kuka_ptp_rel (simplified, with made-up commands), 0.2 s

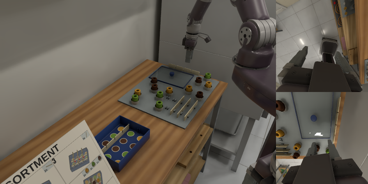R joints 98 43 27 79 1 31 -52, 4 -627 136, 1 0 -100, -73 -69 -1, 40. L joints 7 25 9 111 0 35 -7, 425 230 267, 0 0 -100, 0 -100 0, 94. Torso joints 813. Base. Camera 763 351 727, -34 -75 -56, -91 41 0

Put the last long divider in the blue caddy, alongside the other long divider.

R: PTP_REL {A1 3.64, A2 3.59, A3 -2.50, A4 -4.85, A5 0.40, A6 3.42, A7 1.91}
L: PTP_REL {A1 0.07, A2 0.05, A3 0.00, A4 -0.05, A5 0.03, A6 0.01, A7 -0.09}
